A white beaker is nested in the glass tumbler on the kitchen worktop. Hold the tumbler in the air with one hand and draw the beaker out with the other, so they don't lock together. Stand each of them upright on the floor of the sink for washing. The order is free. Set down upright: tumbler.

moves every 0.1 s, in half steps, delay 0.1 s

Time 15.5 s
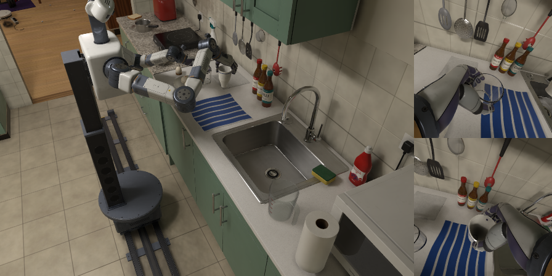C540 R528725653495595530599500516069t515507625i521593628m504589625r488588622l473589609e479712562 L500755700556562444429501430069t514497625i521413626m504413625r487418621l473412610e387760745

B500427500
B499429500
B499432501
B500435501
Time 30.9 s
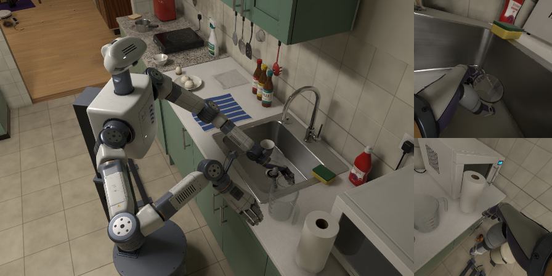C540 R537741438523596516575493434092t515493624i521597627m504602625r488601622l473598606e441716399 L598823539522561424404500472081t514503624i521406626m504407626r487412622l473409609e501751600

Lr500494500l499495497
L498490500
L498474501
L496450507
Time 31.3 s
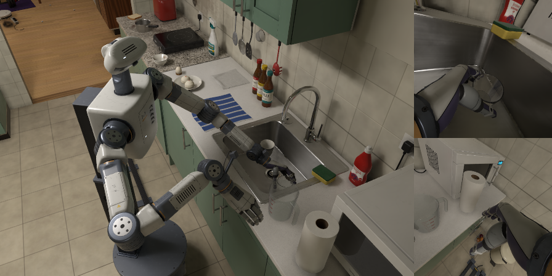C540 R537741438523596516575493434092t515493624i521597627m504602625r488601622l473598606e441716399 L598823539522561424404500472093t515507624i521400626m504399626r487399622l472403606e501752601

L496428516
L497410522500498500500
L498398524
L496394526
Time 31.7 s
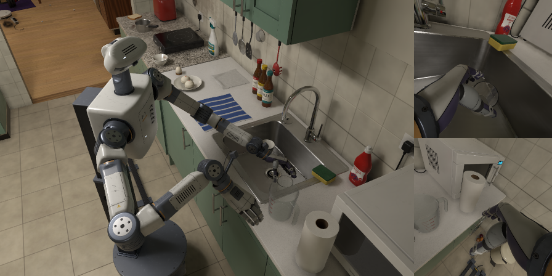C540 R537741438523596516575493434092t515493624i521597627m504602625r488601622l473598606e441716399 L597810541522562424404500472093t515507624i521400626m504399626r487399622l473403606e492759608

L494394525e492482558
L491400527
L492410525
L493426521
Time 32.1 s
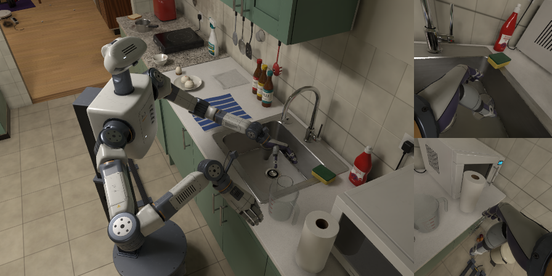C540 R537741438523596516575493434092t515493624i521597627m504602625r488601622l473598606e441716399 L596790547523562425404500471093t515507624i521400626m504399626r487399622l473403606e490757618

L494444515
L498466510
hold
hold
